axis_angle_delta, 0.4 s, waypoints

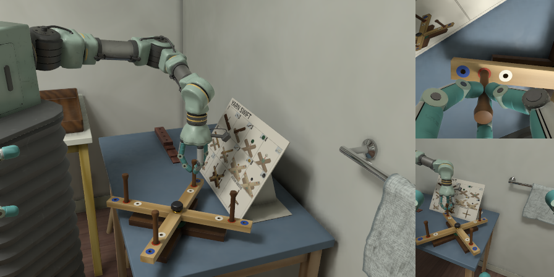R 391 -199 1168, 43 90 -7, 82 -42 -39, 142, tips 0 -82 147, 71 41 147, -71 41 147. L 434 379 893, 0 -5 -100, 73 -68 3, 6, tips 0 9 145, 9 -5 145, -11 -7 146. Base. Camera 929 -554 1477, -40 82 -42, 89 45 2

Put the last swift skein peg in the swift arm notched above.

right position: -0.1 0.0 0.0
left position: 0.0 -0.3 0.9; rotation: 0.98 0.21 0.00 3.0; gripper: 0.5; thumb: 0.0 -1.6 -0.9; index: -2.0 1.1 -1.4; middle: 2.2 1.3 -1.5
base: 0.0 0.0 0.0
